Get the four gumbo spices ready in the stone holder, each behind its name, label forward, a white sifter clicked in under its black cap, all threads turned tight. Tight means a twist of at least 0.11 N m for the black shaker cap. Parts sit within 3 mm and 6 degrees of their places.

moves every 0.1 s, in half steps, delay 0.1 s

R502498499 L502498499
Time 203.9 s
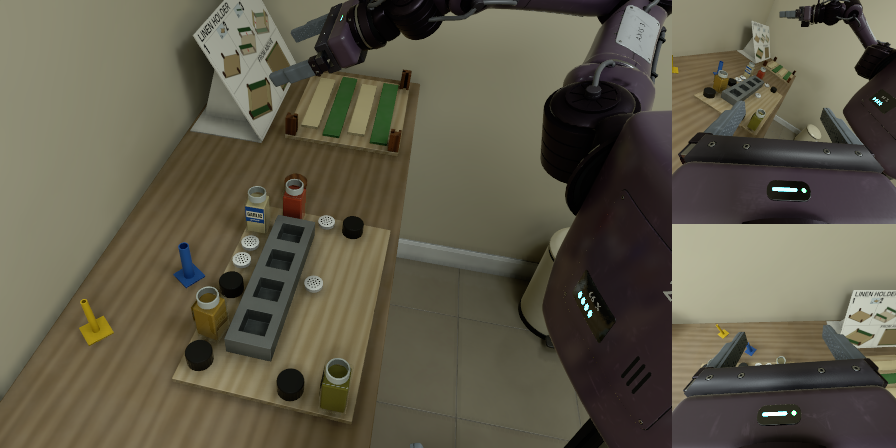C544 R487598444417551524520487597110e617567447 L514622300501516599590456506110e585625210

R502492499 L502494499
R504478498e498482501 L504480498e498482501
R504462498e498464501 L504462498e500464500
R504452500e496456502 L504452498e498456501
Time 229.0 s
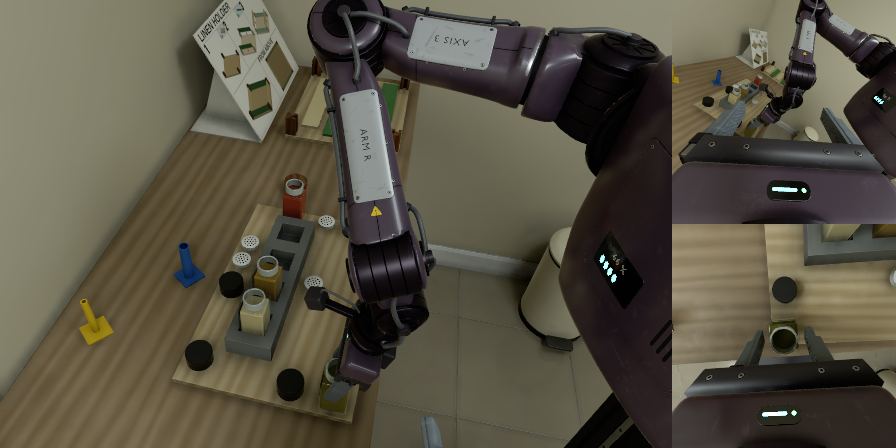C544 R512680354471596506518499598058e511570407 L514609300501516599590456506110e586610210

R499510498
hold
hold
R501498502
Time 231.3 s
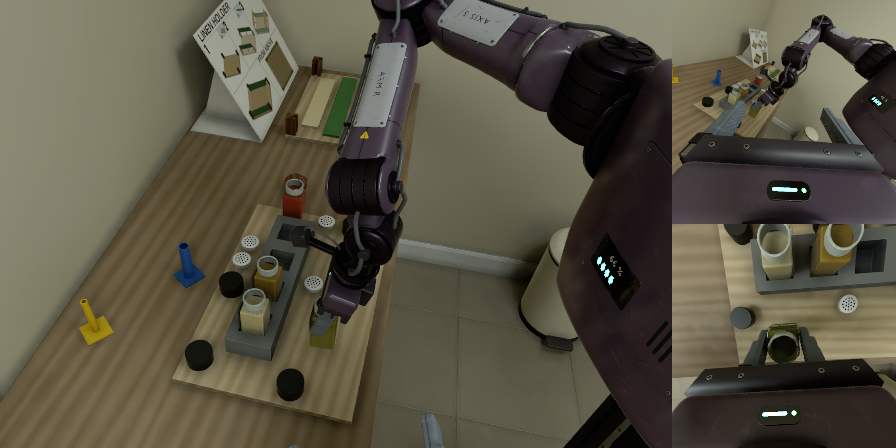C544 R505675380472596505519500598043e536572442 L514608300501516599590456506110e585612210

R476474600501502502500
R474478601
R470484602502502499500
R470490602
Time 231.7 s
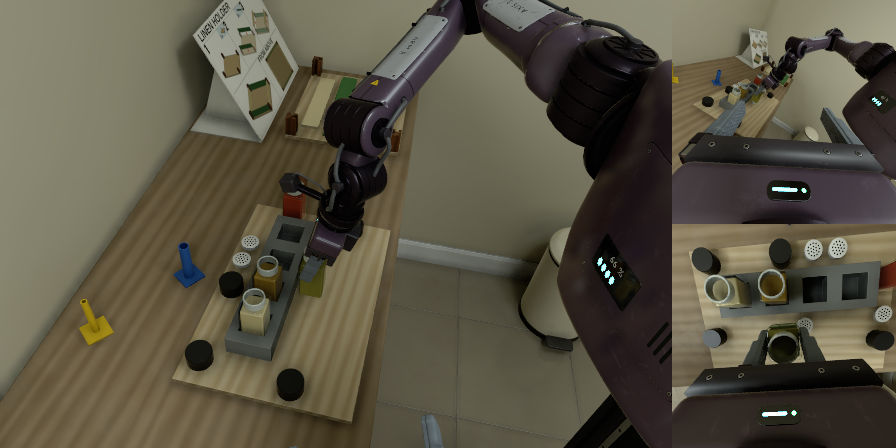C544 R500670403471596505519501598043e560572454 L514608300501516599590456506110e585612210

R468494601500502500500
R468496601
R473498593
R478500575
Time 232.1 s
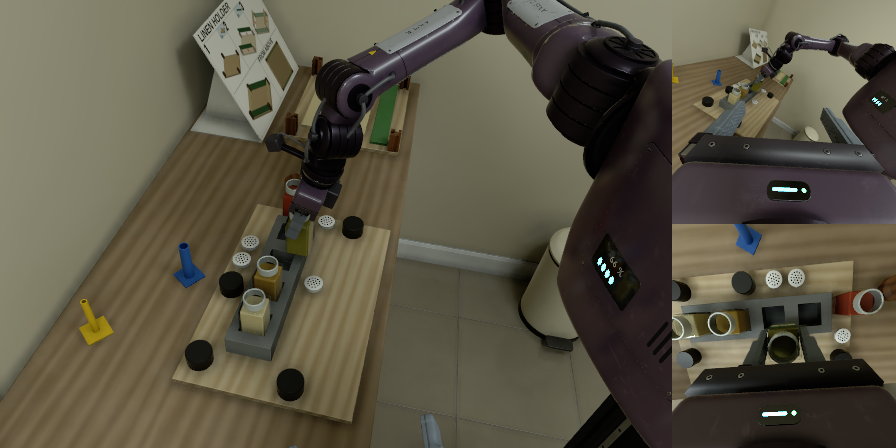C544 R492669426472596505520500598043e571573457 L514608300501516599590456506110e585612210

R487502549
R495500524
R500498504
hold
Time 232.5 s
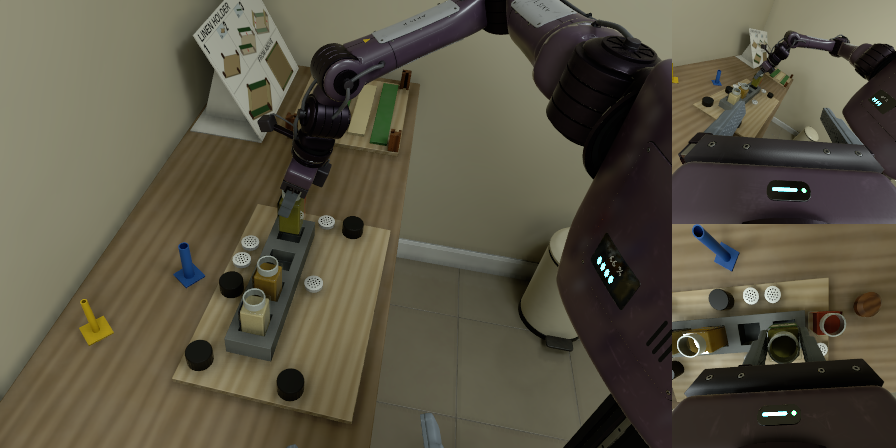C544 R488670438472596506520500598043e573573457 L514608300501516599590456506110e585612210

hold
hold
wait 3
R502496495
hold
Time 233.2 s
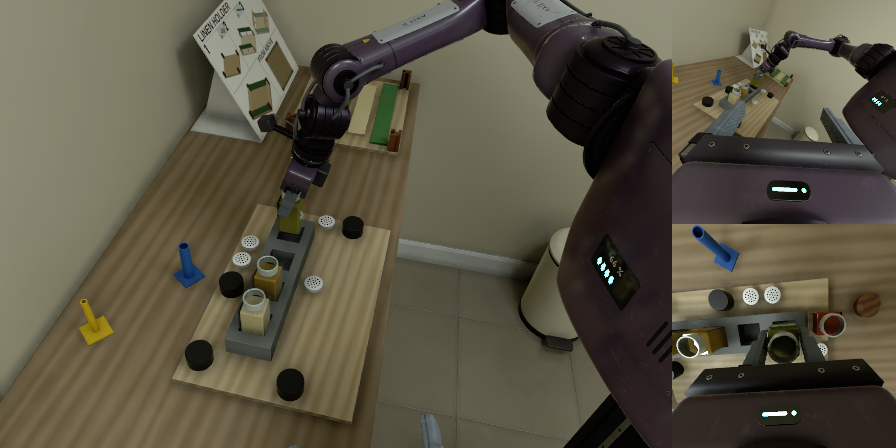C544 R488670438472596506521500598043e573573457 L514608300501516599590456506110e585612210

hold
hold
R502510499
R502522499
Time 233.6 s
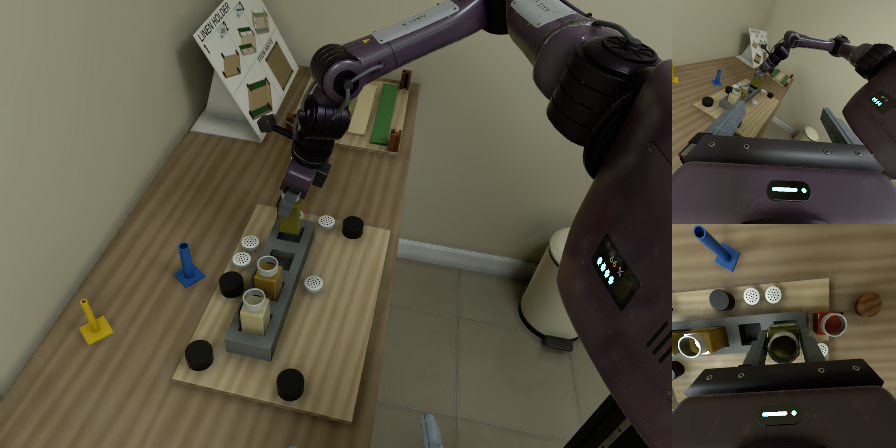C544 R488670437472596506521500598043e572573457 L514608300501516599590456506110e585612210

R504530498
R504532498
R504532498
R502528499
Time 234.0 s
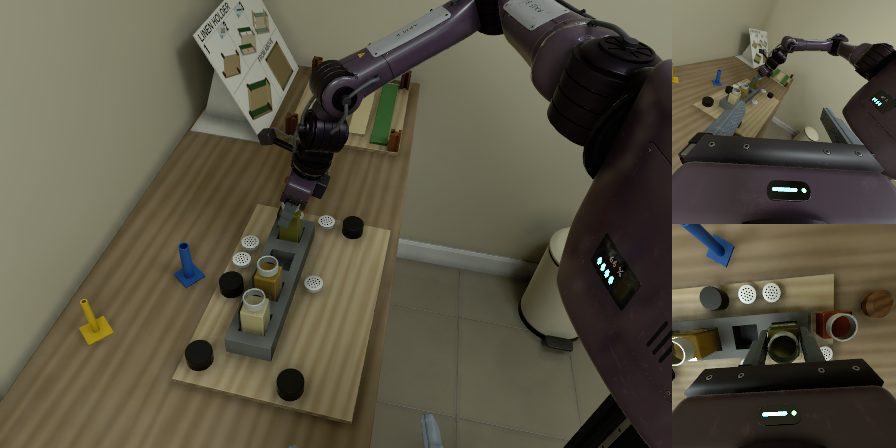C544 R488677437472596506521500598043e569573456 L514608300501516599590456506110e585612210

R504516498
hold
hold
hold
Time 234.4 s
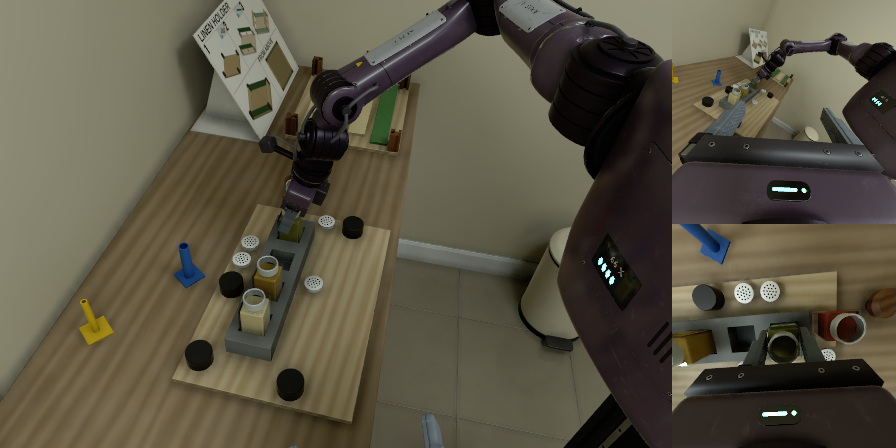C544 R488680437472596506521500598043e567573456 L514608300501516599590456506110e585612210

R502500499500500500514
hold
hold
hold
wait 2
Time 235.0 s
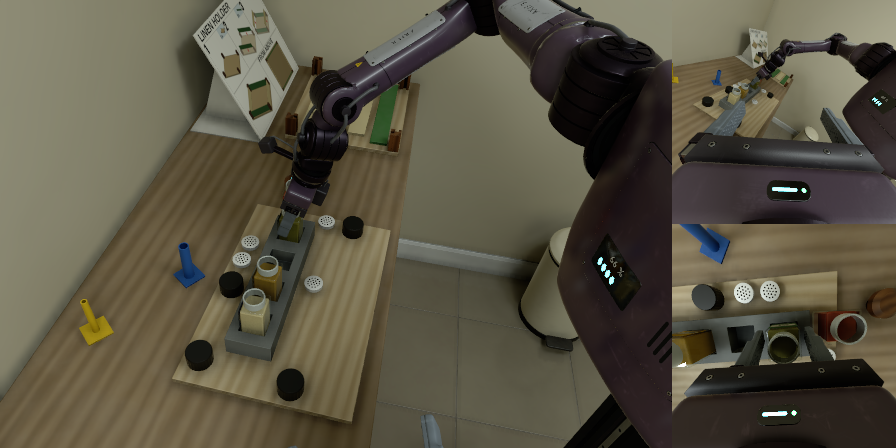C544 R488681437472596506521500598057e567573456 L514608300501516599590456506110e585612210

R504478498
R505442498501498502500
R516416502499496503500
R533410510499496503500
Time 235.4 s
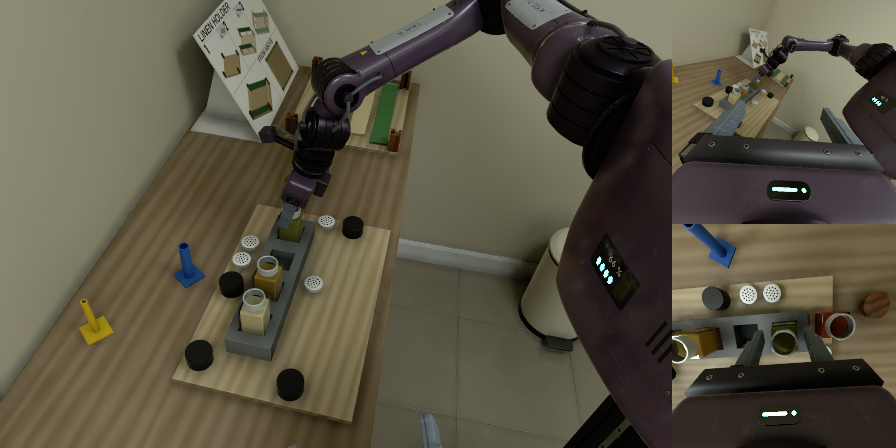C544 R489673437471595506519500598057e571573457 L513608300501516599590456506110e585612210

R535438535502496504500
R523488568502494504500e549510498
R509522581
R498530571501498502500
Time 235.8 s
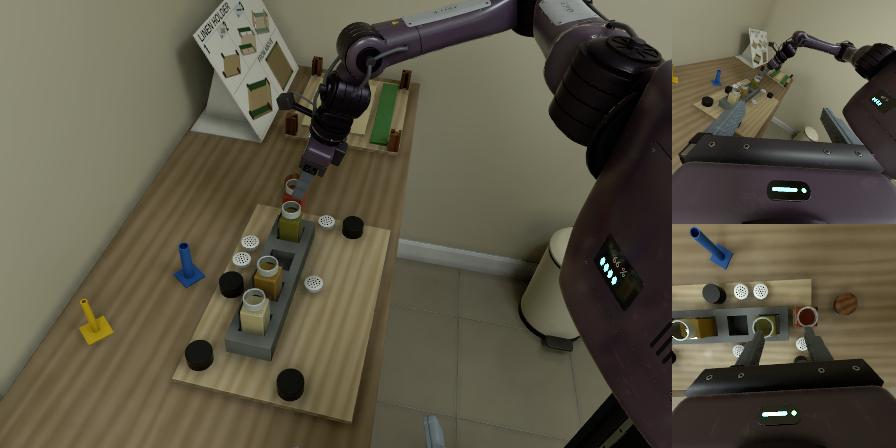C544 R495664448468595505516500599057e585574457 L514608300501516599590456506110e585611210

R496524545501498502500
R497512519
hold
hold
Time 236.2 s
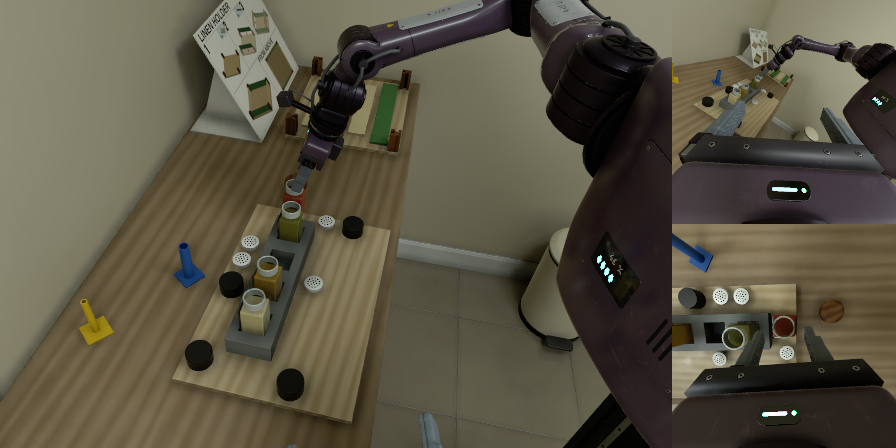C544 R493669456467594505515500599057e585574457 L513608300501516599590456506110e585611210

R504498498500500500500
hold
hold
hold
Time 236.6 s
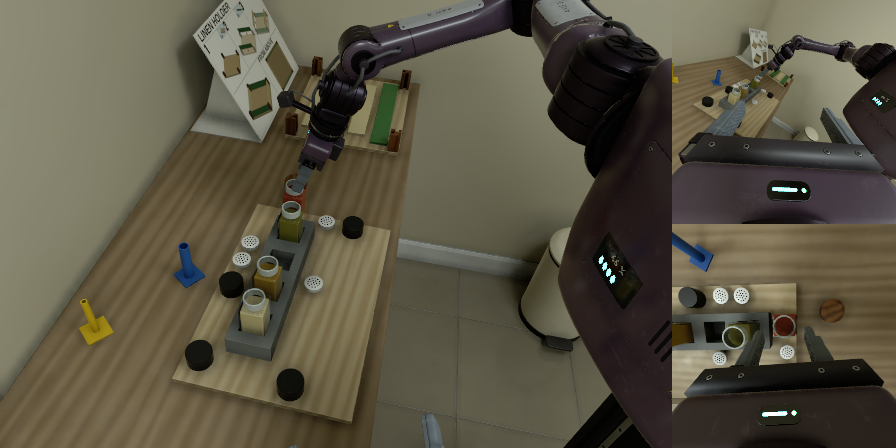C544 R493669456467594504515500599057e585574457 L514608300501516599590456506110e585611210

R492528501
R482558504
R479560503
R485546500
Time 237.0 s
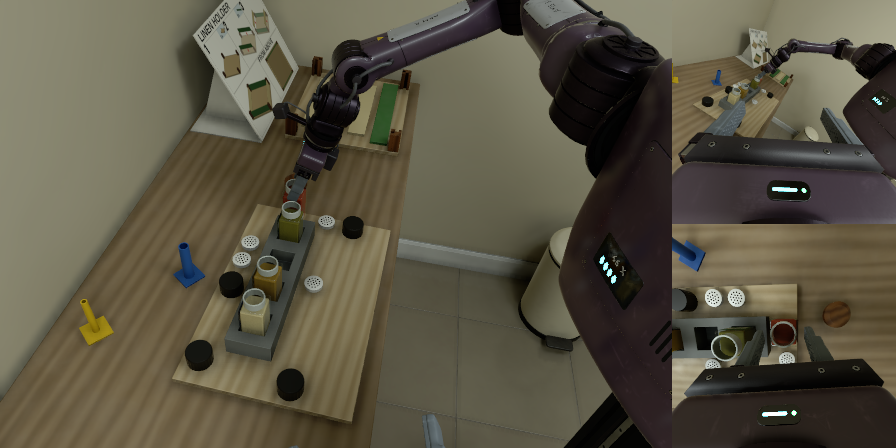C544 R491677457468595505515500599057e579573457 L514608300501516599590456506110e585611210

R494526501
R499510498
hold
hold
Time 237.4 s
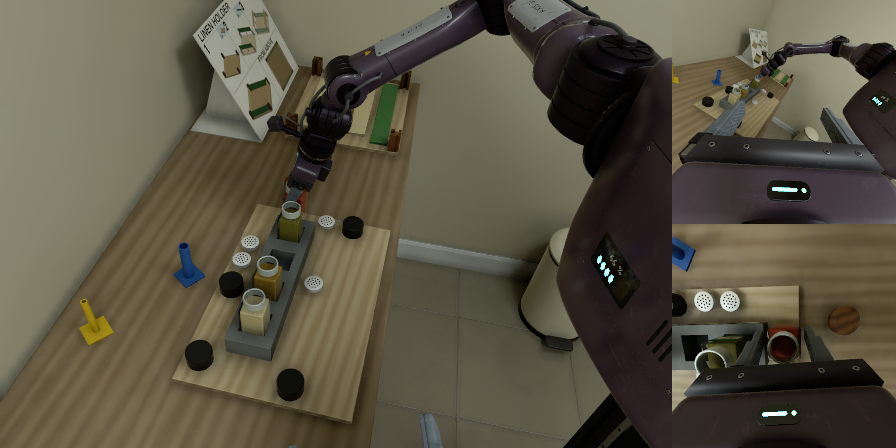C544 R489683457468595505515500599057e573573457 L514608300501516599590456506110e585611210

hold
hold
hold
R502498499500500500460
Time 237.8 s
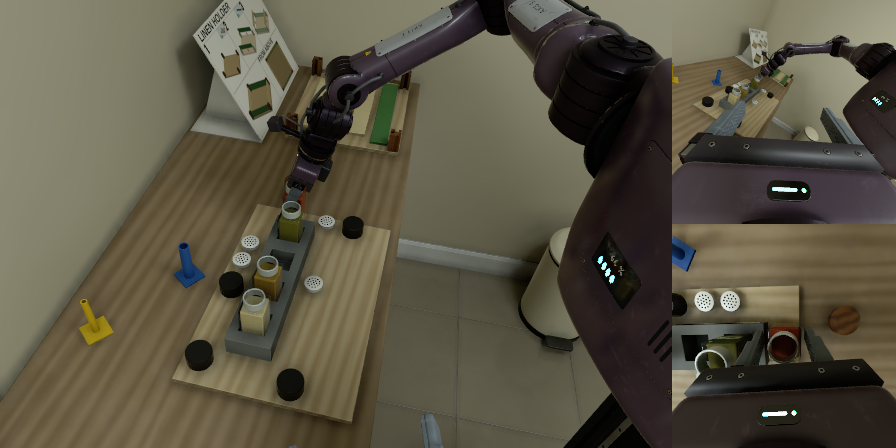C544 R489683457468594505515500599057e573573457 L514608300501516599590456506110e585611210

R502498499500500500460
R504498498500500500460
hold
R502496499500500500460
R501498497500500500490
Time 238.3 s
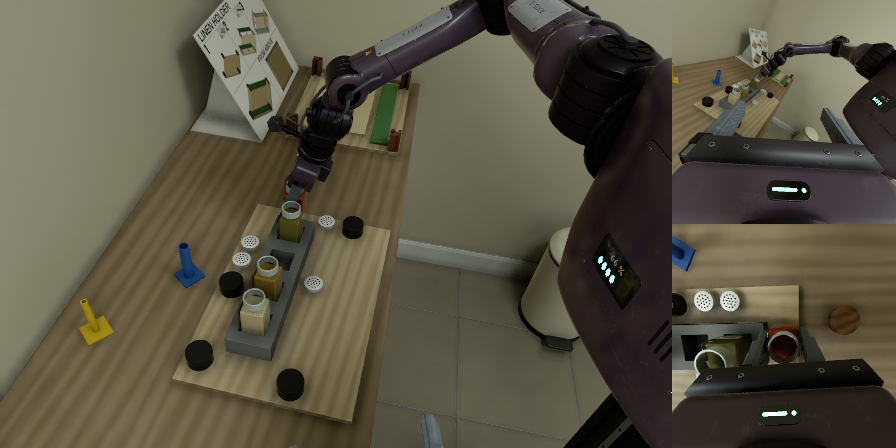C544 R489683457468595505515500599043e573573457 L514608300501516599590456506110e585611210

R501492497500498500490
R501464497502488499490
R500432496503478497500
R501412493503462492500
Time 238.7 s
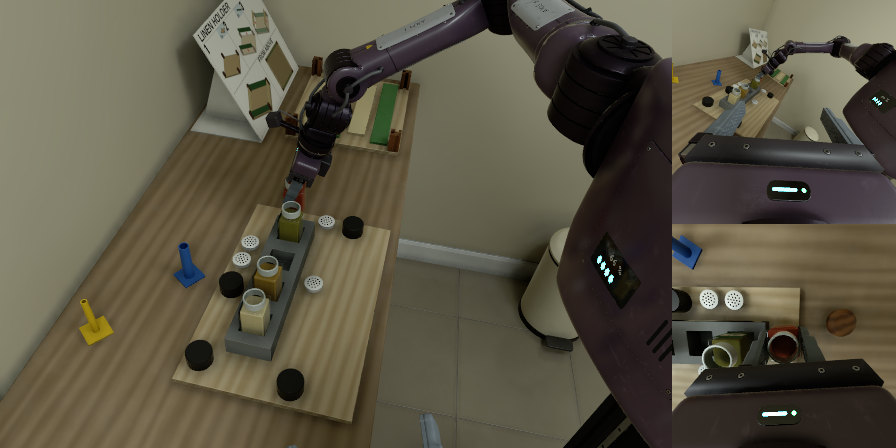C544 R488678457468595503509499600043e574573457 L513608300501516599590456506110e585611210

R497404488502448490500
R489406474500442491500
R482414460501440493500
R480428439499440494500
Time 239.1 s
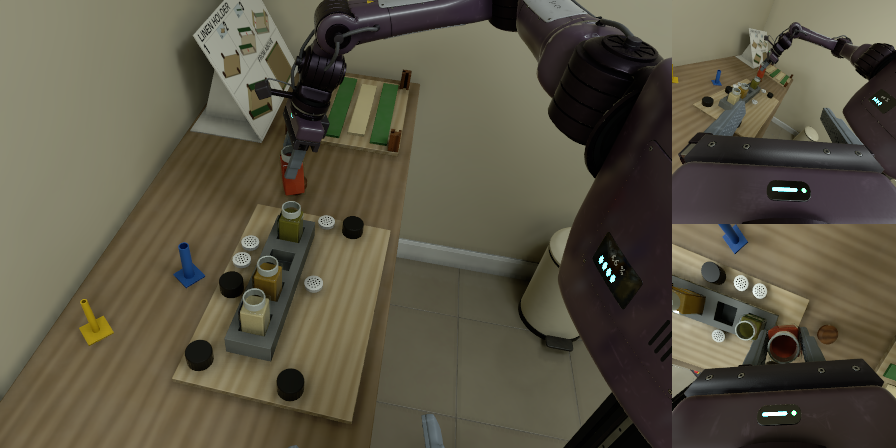C544 R487658453475596494470499596043e577572457 L514608300501516599590456506110e585611210

R481444421498440495500
R486464408497440497500
R494484402496440500500
R507510405496442502500
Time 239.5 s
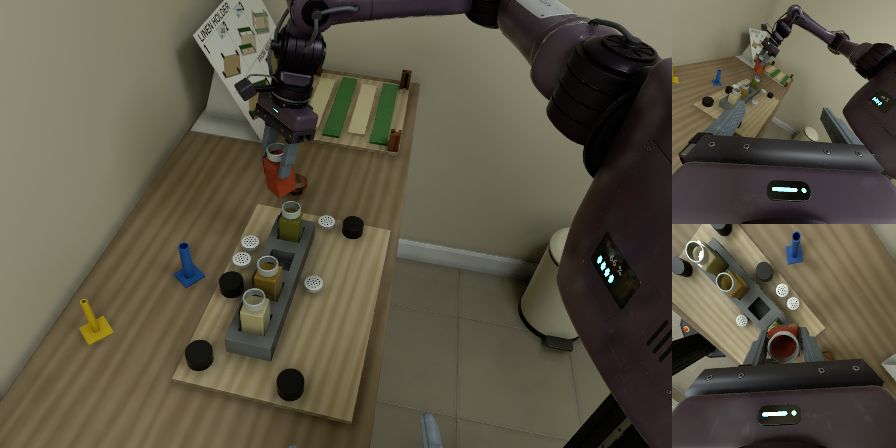C544 R483648435483597482431501572043e568571456 L513608300501516599590456506110e585611210

R514534413495442504500
R519560433492442506500
R517576453491446504500
R513572475493460503500
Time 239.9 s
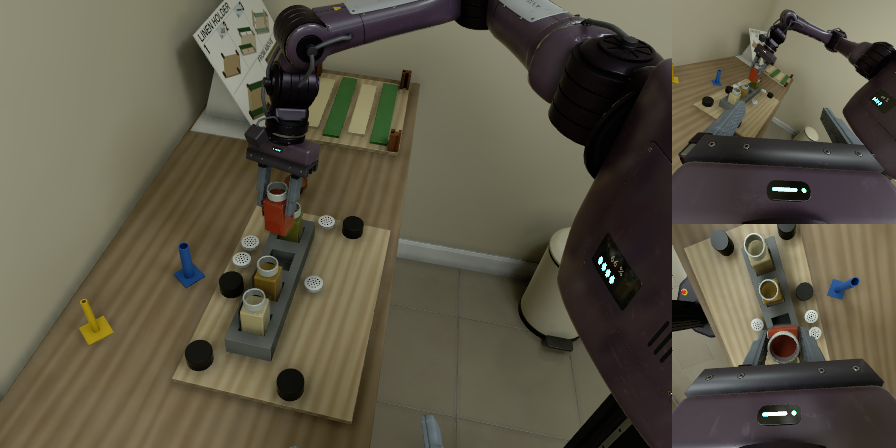C544 R485658419491596472407501536043e563571455 L514608300501516599590456506110e585611210

R508558488495476504500e475502493
R505532496
R504510498501498502500
hold
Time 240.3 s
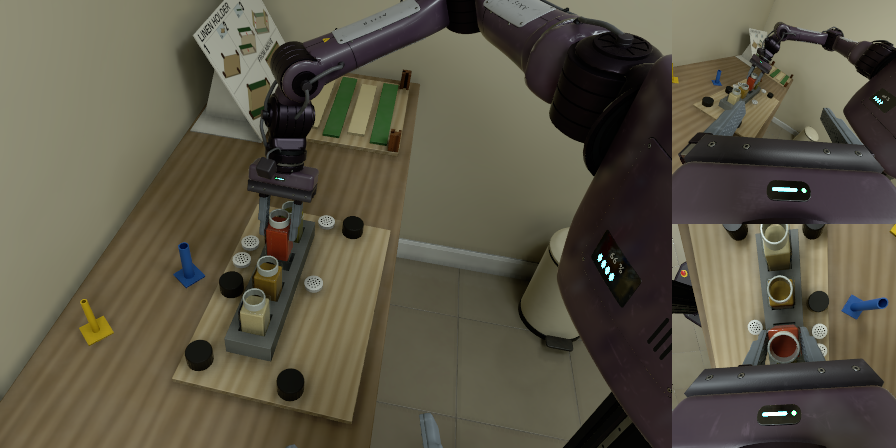C544 R486669416493594468402500521043e558572454 L513608300501516599590456506110e586611210

R502498499500500500500
hold
hold
R504510498
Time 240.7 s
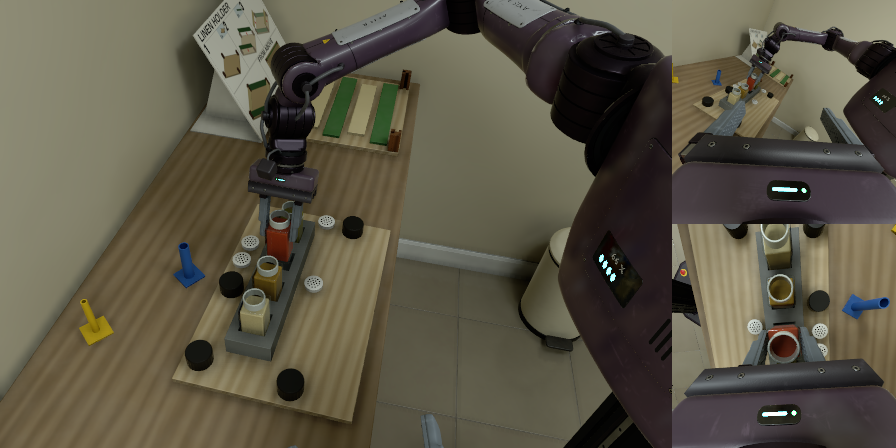C544 R486670416493594468402500520043e557572453 L514608300501516599590456506110e586611210

R504522498
R502530499
R502530499
R502532499
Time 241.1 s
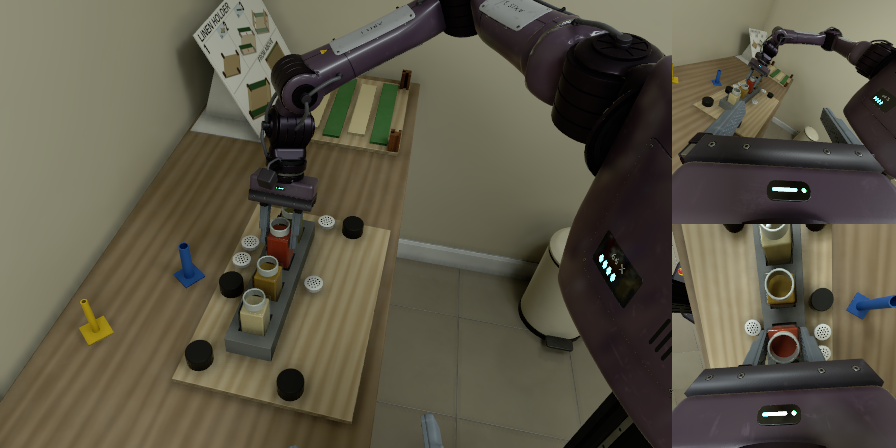C544 R486675416494594468402500520043e556573453 L514608300501516599590456506110e586611210

R502528499
R504516498
hold
hold
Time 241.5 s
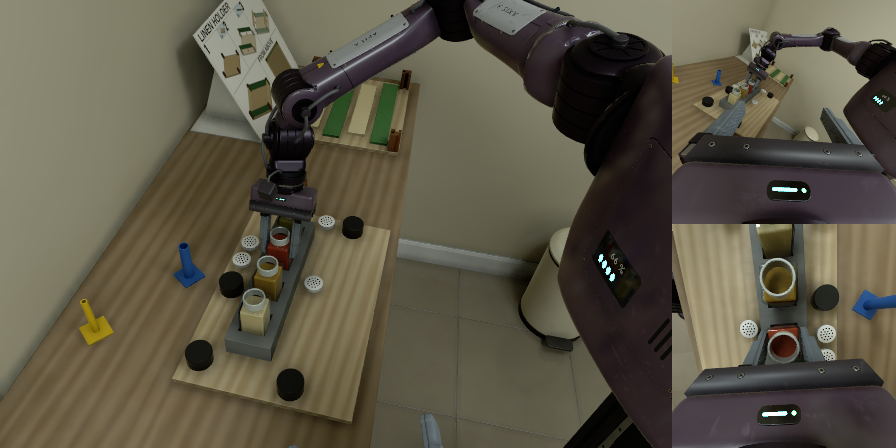C544 R486680416493594468402500520043e554574452 L514608300501516599590456506110e586611210

R502500499500500500510
hold
hold
hold
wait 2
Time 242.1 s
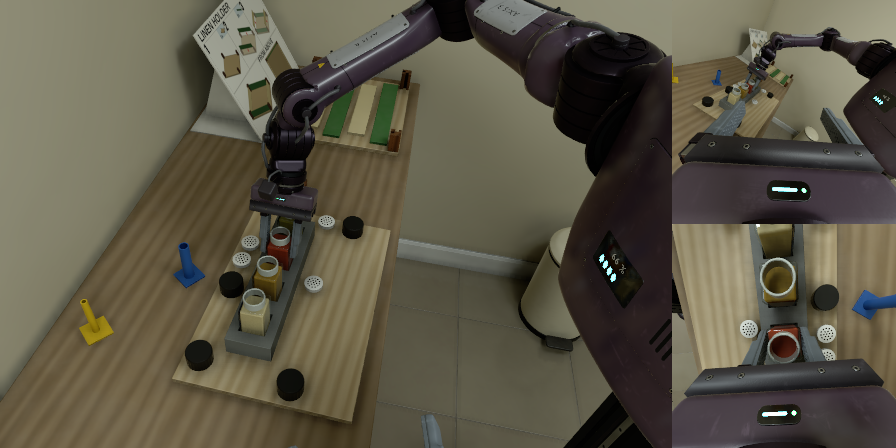C544 R486680416493594468402500520052e554574452 L514608300501516599590456506110e585611210

R503478503
R505446511502504499500
R511426530506516493500
R519426557510534487500
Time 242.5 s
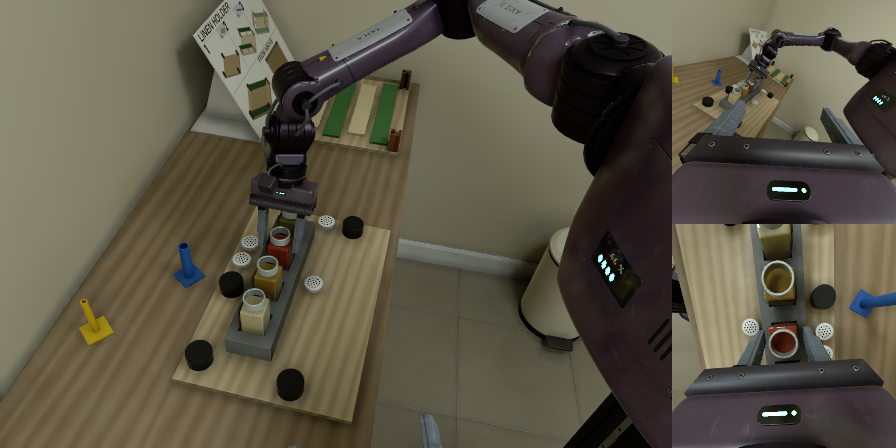C544 R486675418493595468402500522053e556573453 L513608300501516599590456506110e586611210

R526450580514544483500
R532482593517548484500
R539514594518552486500
R546540585518552486500
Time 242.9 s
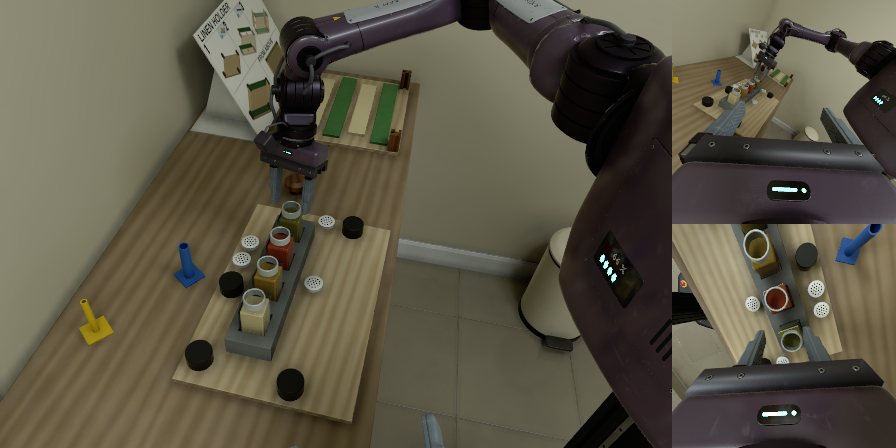C544 R491665434495598480414506550053e564571455 L514608300501516599590456506110e586611210

R550560570517552488500
R556572554518552492500
R555570537517544495500
R546558521512530497500
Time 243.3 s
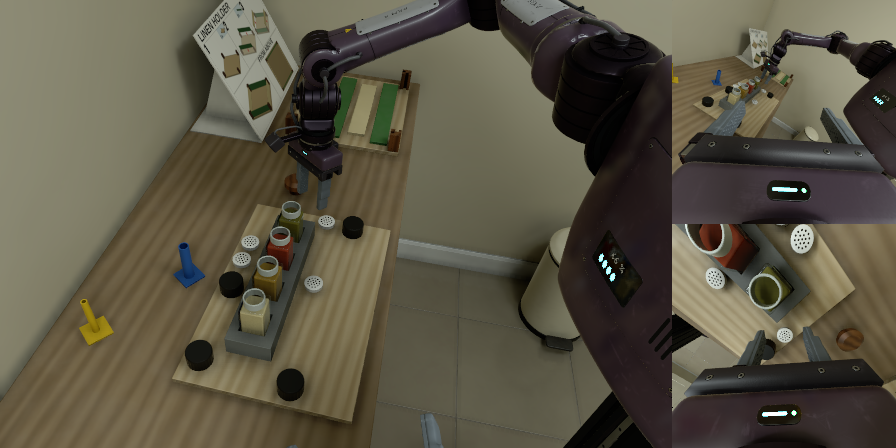C544 R502677450499600494441505581053e567571456 L514608300501516599590456506110e585611210

R531540511508518499500
R514520503
hold
R502500499
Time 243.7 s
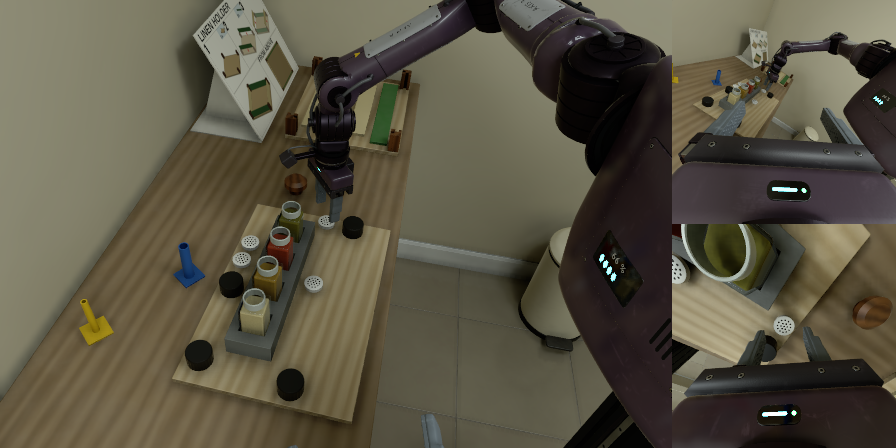C544 R508687453500600500455500589053e567572456 L514608300501516599590456506110e585611210

hold
R504498498
hold
R502506499
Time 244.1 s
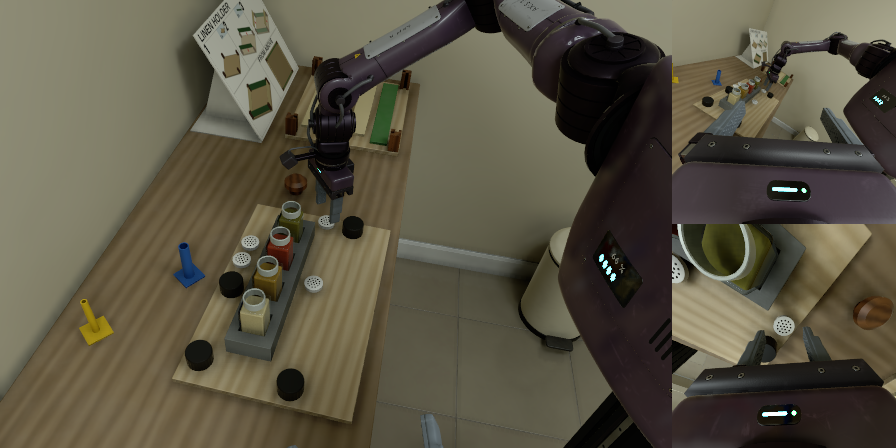C544 R509687454500600500455500589053e567572456 L514608300501516599590456506110e585611210

R502524499
R502534499
R502532499
R501520497
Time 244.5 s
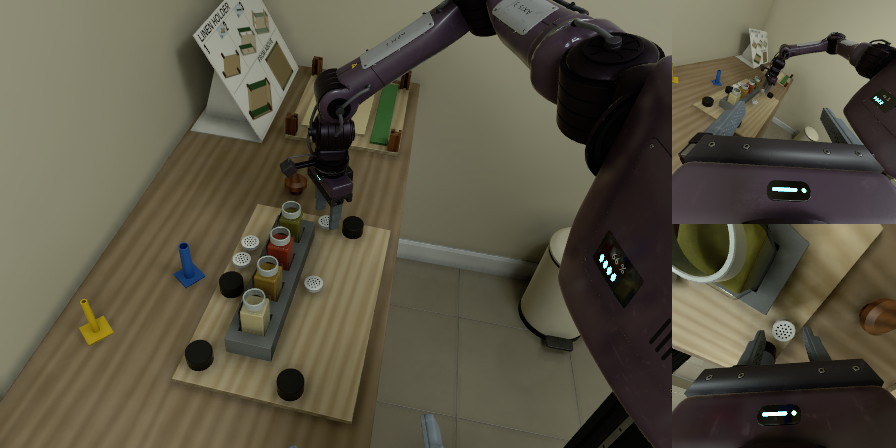C544 R509693454500600500454500589053e565573455 L514608300501516599590456506110e585611210

R501508497
R504502498
hold
hold
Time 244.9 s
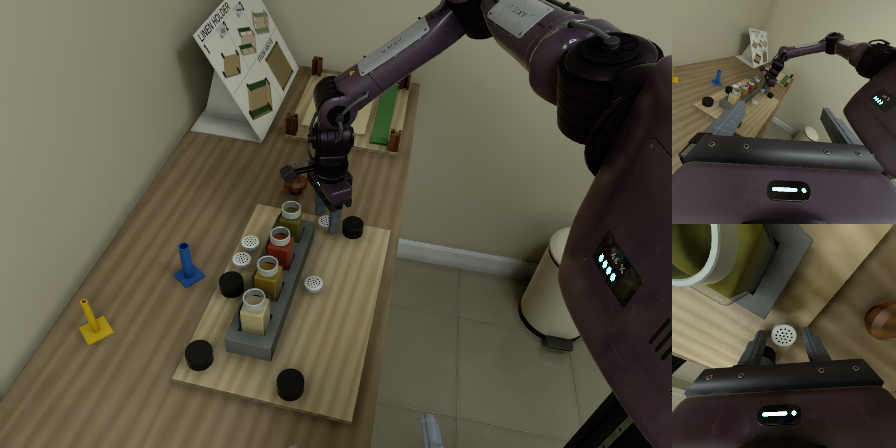C544 R509695454500600500455500589053e563574455 L514608300501516599590456506110e585611210

hold
R502498499500500500460
R502498499500500500460
R501498497500500500460
hold
R502498499501500502460
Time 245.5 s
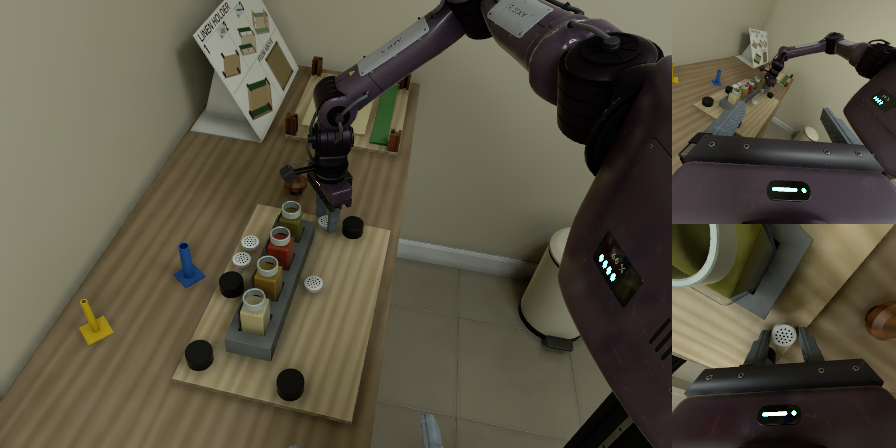C544 R508695453500600500455500589036e563574455 L514608300501516599590456506110e585611210

R502498499501500502490
R503478497500498500490
R500442491500496500490
R497416477500492500500
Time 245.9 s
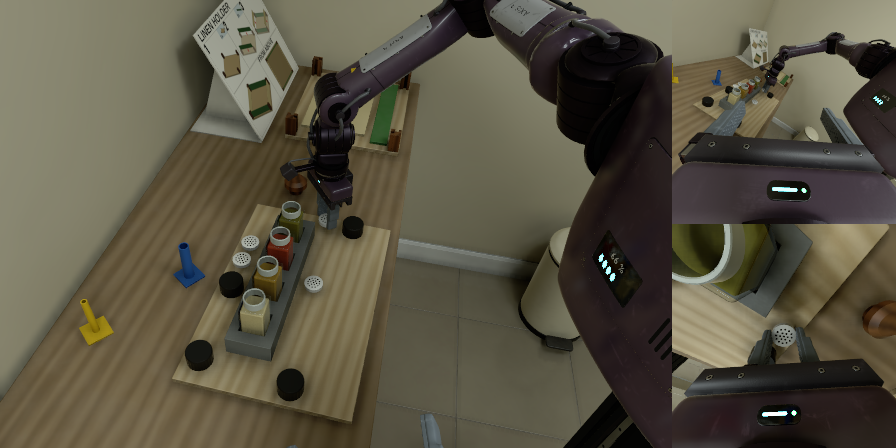C544 R508692453500600500454500589034e564573455 L513608300501516599590456506110e585611210

R494406461500488500500
R488410442500484500500
R481420427499484498500
R476436415501484497500
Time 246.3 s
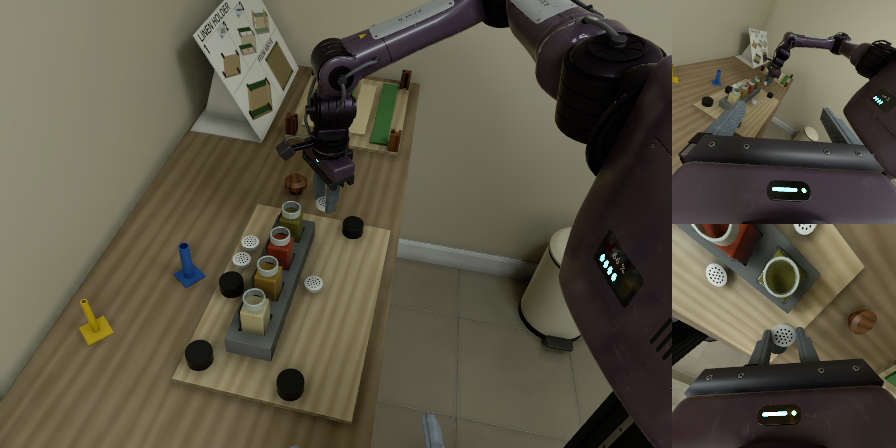C544 R506673444499600500445500584033e571570457 L514608300501516599590456506110e585611210

R468450407502484499500
R462464403500484500500
R455476402499484498500e421504478 Le498500501
R449490404499484498500e408502468
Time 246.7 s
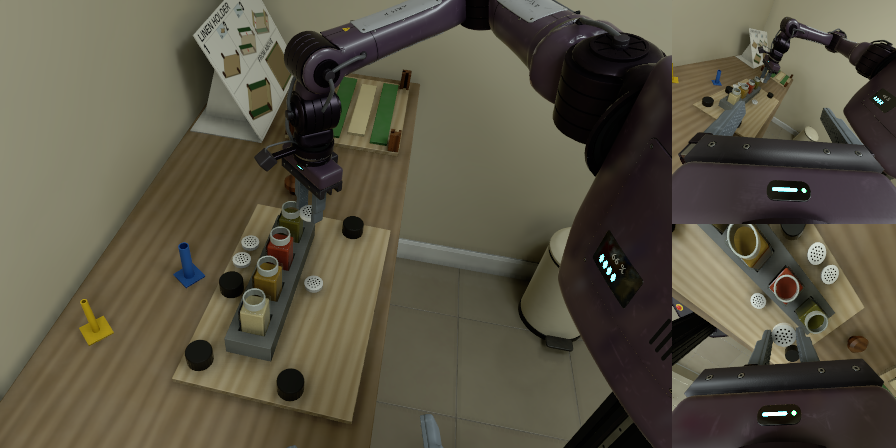C544 R498663423500600500436500577033e563571455 L514608300501516599590456506110e585611210

R441500410500484500500e406502460
R445506419500486500500e415506456
R453500433499492503500e433502462
R472500456499496503500
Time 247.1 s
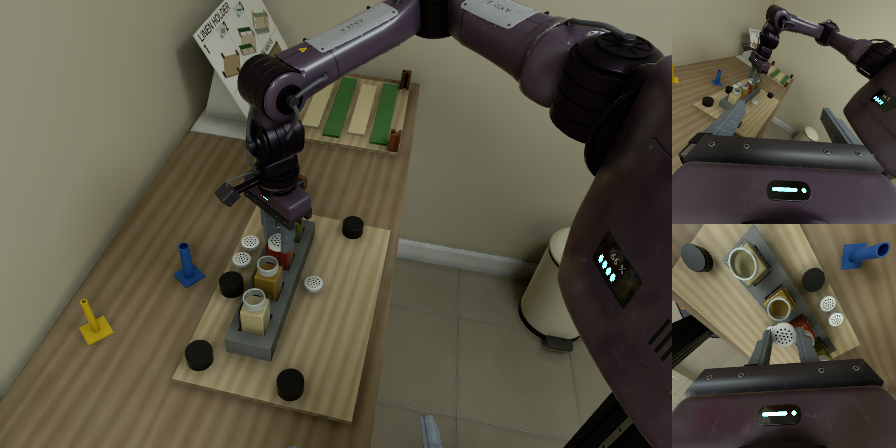C544 R486663405500600500428500569033e544572447 L513608300501516599590456506110e585611210

R489500481
R499500494
hold
hold
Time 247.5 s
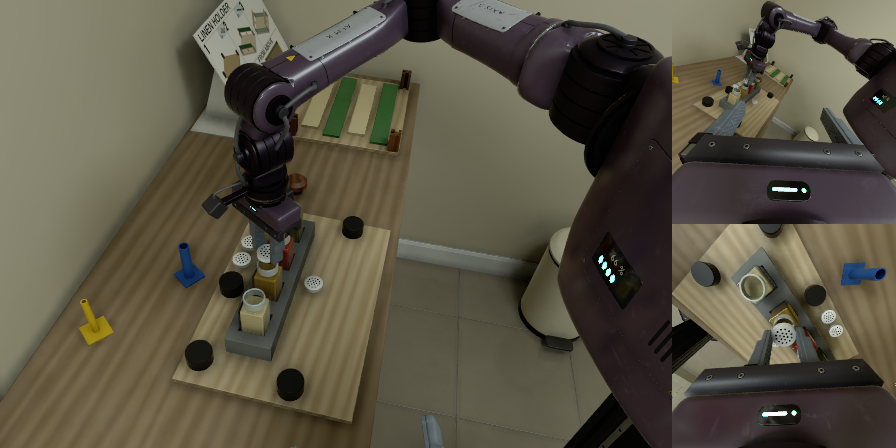C544 R483664400500600500427500568033e538572444 L514608300501516599590456506110e586611210

hold
hold
hold
R503512501
R503524501
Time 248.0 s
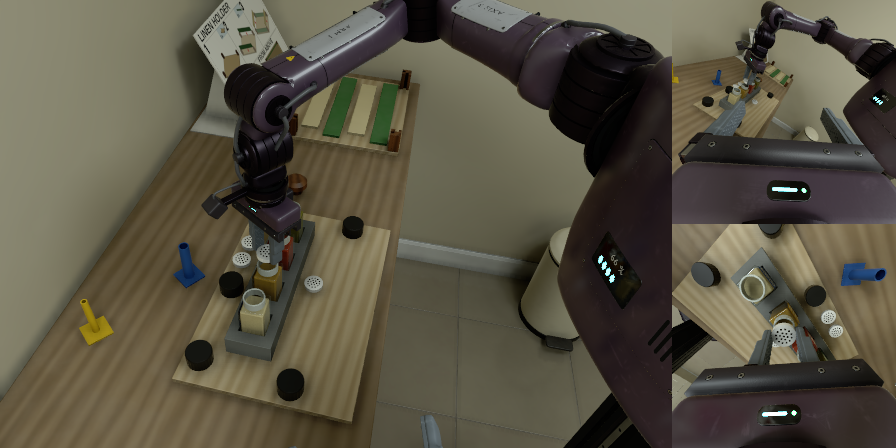C544 R483664400500600500427500568033e538572444 L514608300501516599590456506110e586611210

R502524499
R502518499
R502516499
R502516499
